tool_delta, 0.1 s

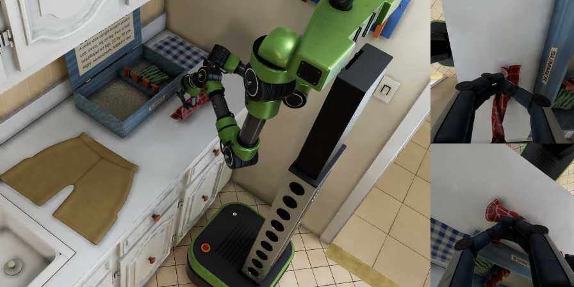R 192 1388 1498, 0 100 5, 3 5 -100, 0, tips 0 -4 141, 12 7 145, -12 7 145. L 91 1397 1354, -6 100 4, -80 -7 59, 0, tips 0 4 141, 12 -5 144, -12 -8 145. Base. Camera 1539, 12 77 63, 99 -15 0

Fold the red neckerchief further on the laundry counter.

R512511514500500500501t500513493i500485493m500486493 L500484513500500500500t500487494i500511495m500513493
